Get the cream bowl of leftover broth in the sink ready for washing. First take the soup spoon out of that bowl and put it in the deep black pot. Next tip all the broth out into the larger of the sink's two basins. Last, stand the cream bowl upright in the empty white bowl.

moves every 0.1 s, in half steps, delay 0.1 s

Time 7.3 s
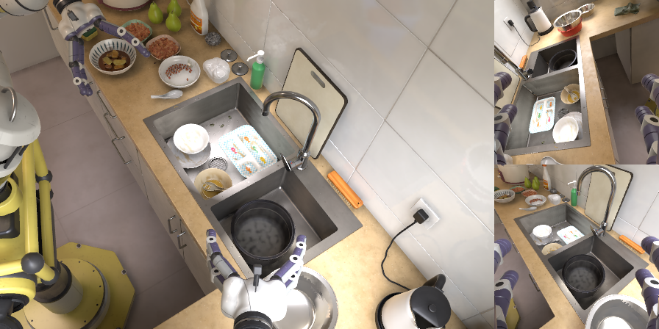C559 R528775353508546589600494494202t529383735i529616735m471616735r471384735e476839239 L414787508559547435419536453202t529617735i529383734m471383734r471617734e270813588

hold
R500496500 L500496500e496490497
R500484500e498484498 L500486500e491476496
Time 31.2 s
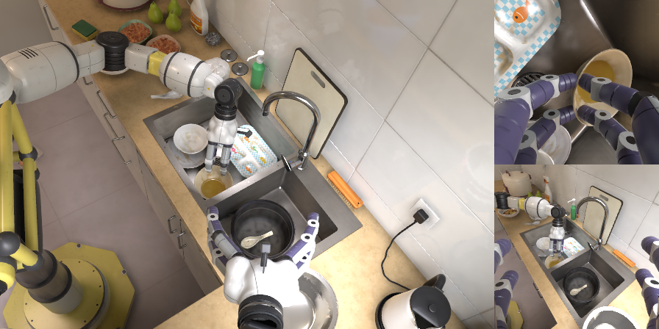C559 R528740353508545589600494494202t529383735i529616735m471616735r471384735e474802237 L503891482491590458484457411000t529514734i529490733m471489734r471514734e400817560

L507416571528504501500
L508422583540506504500
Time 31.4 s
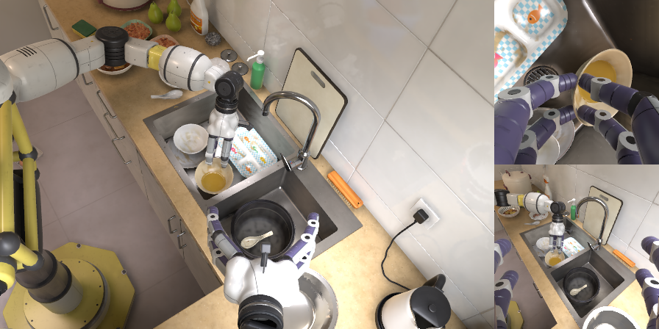C559 R528740353508545589600494494202t529383735i529616735m471616735r471384735e474802237 L504882490491594466483465408000t529513734i529490733m471489734r471514734e402810561

L512430565545512501500
L515442538545518499500
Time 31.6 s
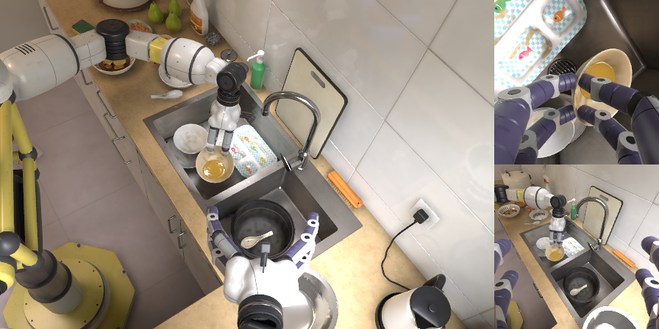C559 R528740353508545589600494494202t529383735i529616735m471616735r471384735e474802237 L505877497491597478482476405000t529513734i529490733m471489734r471514734e403805561

L517454507544520494500
L519462485540520494500
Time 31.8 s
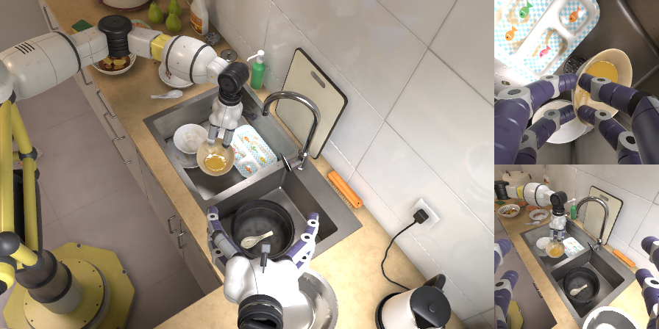C559 R528740353508545589600494494202t529383735i529616735m471616735r471384735e474802237 L506872501491599494475492404000t529513734i529490733m471489734r471514734e407799559

L516470472534518492500
L514474470528518491500
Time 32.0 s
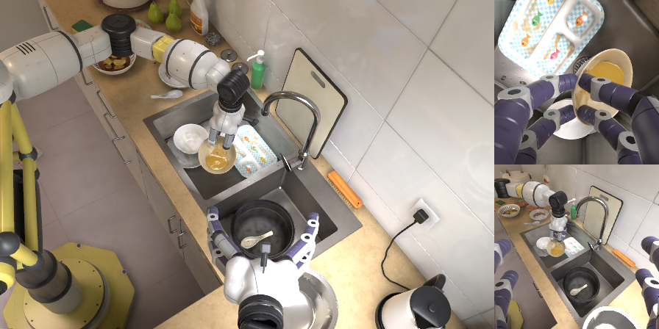C559 R528741353508545589600494494202t529383735i529616735m471616735r471384735e474802237 L508868499494600508468506405000t529513734i529490733m471489734r471514734e412794555

L510476467527520489500
L509478465525520489500
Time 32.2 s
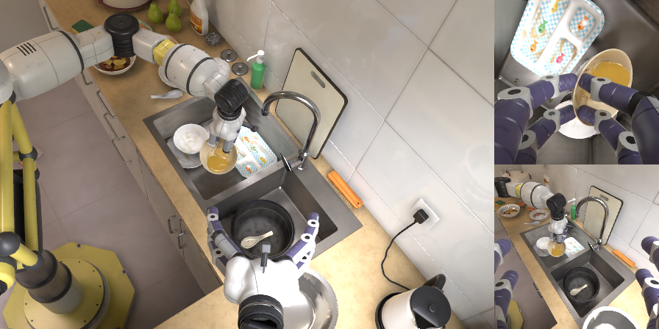C559 R528741353508545589600494494202t529383735i529616735m471616735r471384735e474802237 L510866496499598518462517409000t529513734i529490733m471489734r471514734e415790552

L505480462523518486500
L501482464523520486500
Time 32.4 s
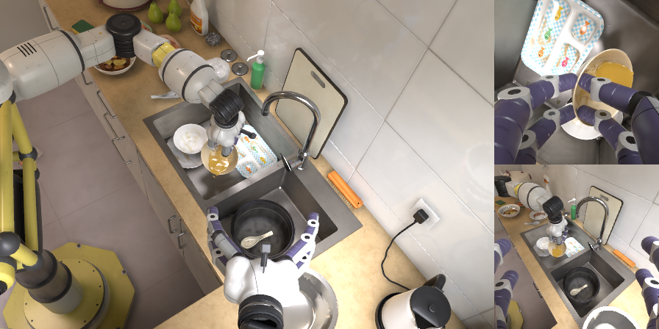C559 R528740353508545589600494494202t529383735i529616735m471616735r471384735e474802237 L511863493506596527457527414000t529513734i529490733m471489734r471514734e418788549

L497484463523520484500
L495486464522520484500
